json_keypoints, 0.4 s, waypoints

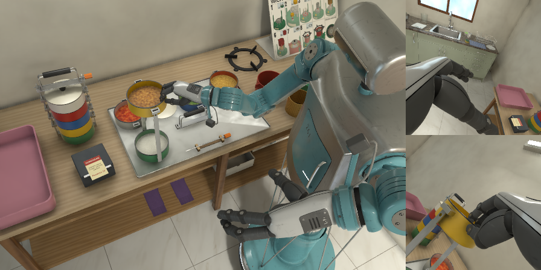R 548 -241 299, 59 -32 -74, 66 -34 67, 0, tips 19 50 117, 24 60 123, 5 61 127. L 436 317 625, 44 -72 -54, -82 -57 10, 96, tips 15 12 123, 21 -106 124, 4 -106 125. Base. Camera 573 595 1137, -11 -63 -77, -99 13 4
{"right": {"points": [477.0, -202.9, 388.0, 541.7, -237.8, 292.6, 554.8, -244.6, 306.0], "thumb": [18.6, 49.8, 117.0], "index": [24.1, 60.2, 123.4], "middle": [4.6, 60.6, 127.0]}, "left": {"points": [383.6, 403.7, 689.6, 388.5, 284.1, 631.0, 483.3, 350.0, 619.3], "thumb": [15.1, 11.9, 123.1], "index": [21.2, -105.6, 124.3], "middle": [4.1, -106.1, 125.3]}, "base": [0.0, 0.0, 0.000]}

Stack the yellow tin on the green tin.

{"right": {"points": [475.7, -203.3, 379.1, 541.8, -237.8, 284.5, 554.7, -244.6, 298.1], "thumb": [21.2, 66.8, 106.3], "index": [21.6, 46.6, 117.3], "middle": [4.7, 48.1, 121.1]}, "left": {"points": [383.6, 403.3, 689.0, 388.7, 283.7, 630.4, 483.3, 349.7, 618.7]}, "base": [0.0, -0.2, 0.001]}
